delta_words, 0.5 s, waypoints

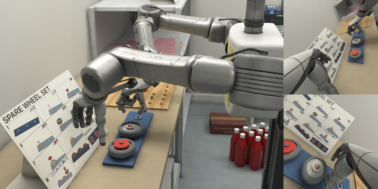R -62 615 1206, -6 100 -2, -98 -6 21, 30, tips 14 19 124, 16 83 126, 7 47 80, -11 43 71. L -149 477 830, 0 100 1, 55 1 -83, 104, tips 9 10 133, 25 -112 135, 6 -113 135, -11 -113 131. Base. Camera 708, -1 41 91, 100 4 0

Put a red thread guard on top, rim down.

R right 27 up 4 away 203 cw 9 tipright 1 open 10t498493505i500506504m500500500r500500501 L away 1 tipaway 0 B500500500
